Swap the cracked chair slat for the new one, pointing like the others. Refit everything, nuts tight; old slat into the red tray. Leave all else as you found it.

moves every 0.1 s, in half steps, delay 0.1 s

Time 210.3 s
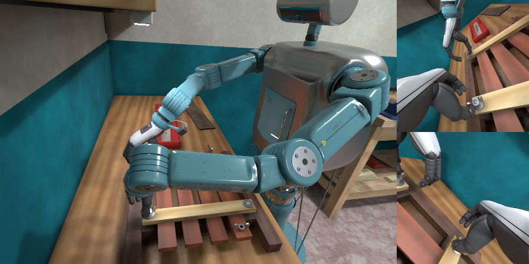C528 R464606391500600500404500471043t513518624i521576625m504576625e513553468 L472606346500600500557500418041t515480624i521424625m504424625e551563339

R506472507 L506476501
R511478515 L513482499
R518486525501498498500t501500500e484492537 L525488498500502500500e524506475
R529496539501496498500e481498555 L538494497500506500500
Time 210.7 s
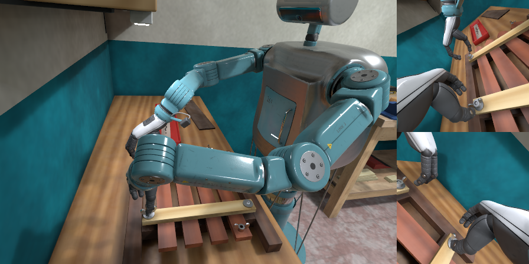C528 R466601395500600500404500471044t515518624i521576625m504576625e511551473 L475602346500600500557500418043t515482624i521424625m504424625e555564335

R541500552500496500500 L552498496500510500500
R551504568500494500500 L568500494500514500500
R561506581501490498500 L579500493501518498500
R568506590501488498500 L588500492503522499500
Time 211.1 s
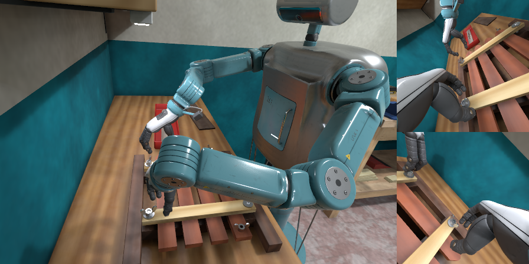C528 R475602406499600500406499467044t515518624i521576625m504576625e508553485 L486602345500600499550500413043t515482624i521424625m504424625e562568330

R573506594501488498500e501504605 L597500492503526499500
R575506595501488498500e506500603 L602500491500528500500
R573506592501486498500e514502600 L600500491500528500500
R571512587503486499500e521506592 L593502492501526498500
